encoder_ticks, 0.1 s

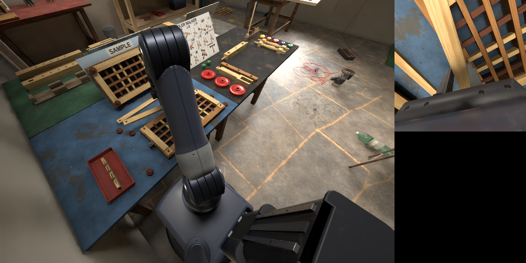R joints 22 40 78 1 61 -99, 519 -179 90, 0 1 -100, -97 23 0, 32. Torso joints 410. Base. Head -46 56. Camera -9 101 664, 39 -41 -83, -72 -69 0
2294,2507,2940,2057,2747,923,32,410,0,0,2048,1520,2681

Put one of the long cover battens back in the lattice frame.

2352,2528,2920,2054,2743,736,18,410,0,0,2048,1520,2681
